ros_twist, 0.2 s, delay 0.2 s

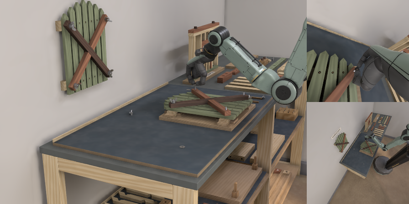R 609 -88 92, 0 0 -100, 84 -54 0, 3, tips 22 40 129, 24 71 131, 8 54 76, -14 52 67. Base. Camera -33 1626 580, 43 -86 -29, -90 -44 -2

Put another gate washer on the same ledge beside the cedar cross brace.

twist: {linear: {x: 0.001, y: 0.004, z: -0.009}, angular: {x: 0.00, y: 0.00, z: 0.00}}
gripper: {position: 0.000}
thumb: {thumb_x: 0.000, thumb_y: 0.000, thumb_z: 0.000}
index: {index_x: 0.000, index_y: 0.000, index_z: 0.000}
middle: {middle_x: 0.000, middle_y: 0.000, middle_z: 0.000}
ring: {ring_x: 0.000, ring_y: -0.005, ring_z: 0.003}
cmd_vel: {linear: {x: 0.000, y: 0.000}, angular: {z: 0.00}}
